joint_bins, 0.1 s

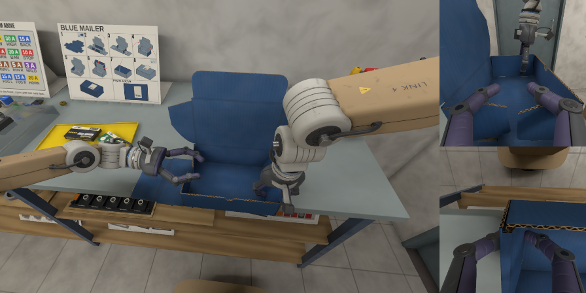R joints 106 6 -111 106 -70 1 99, 370 -107 878, 14 -3 -99, 1 100 -3, 20, tips 0 -15 145, 0 22 145. L joints 58 48 -86 85 -12 50 141, 404 103 928, -1 -100 -9, -100 1 0, 38, tips 0 29 146, 0 -26 146. Torso joints 476. Base. Head 6 47. Camera 101 9 1345, 68 7 -73, 11 -99 0

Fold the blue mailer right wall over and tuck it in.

126 139 130 132 135 125 123 0 128 128 128 128 128 128 128 128 128 128 128 128 128 86 128 128 128 128 128 128 128 128 128 128 128 128
